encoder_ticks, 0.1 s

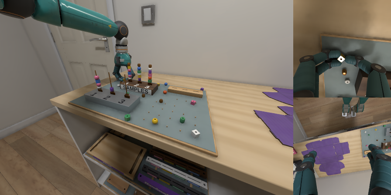R joints 134 73 -67 108 127 -110 -16, 370 -172 387, 0 0 -100, 0 100 0, 126, tips 0 -75 146, 12 74 147, -12 74 147. L joints 73 75 -59 75 -94 81 -61, 543 447 8, -1 3 -100, 20 -98 -3, 7, tips 0 15 128, 12 -11 130, -12 -8 130. Torso joints 431. Base. Head 34 29. Camera 178 51 192, 73 49 -48, 56 -83 0
3571,2877,1290,3273,3498,801,1864,126,0,-75,146,12,74,147,-12,74,147,2878,2896,1375,2906,977,2964,1357,7,0,15,128,12,-11,130,-12,-8,130,431,0,0,2048,2434,2376

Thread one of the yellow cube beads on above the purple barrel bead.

3571,2876,1290,3272,3498,800,1864,126,0,-75,146,12,74,147,-12,74,147,2878,2895,1374,2904,976,2964,1357,5,0,14,128,12,-11,130,-12,-9,130,430,0,0,2048,2434,2376
